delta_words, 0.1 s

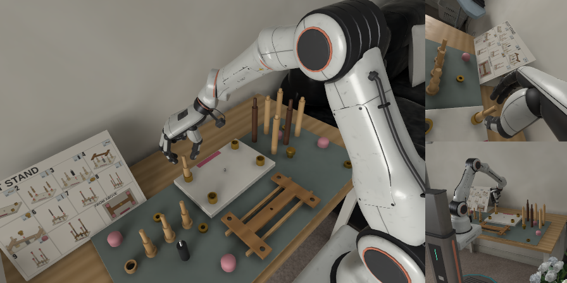R -159 618 659, -7 100 2, -99 -6 -12, 41, tips 22 36 177, 34 97 178, 9 99 177, -14 59 84, -31 57 76. Base. Camera 781, -6 65 76, 100 9 0

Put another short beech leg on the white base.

R left 3 up 38 near 6 tipaway 0 open 7t500496500i500503500m500503500r500499505l501499505 B500500500
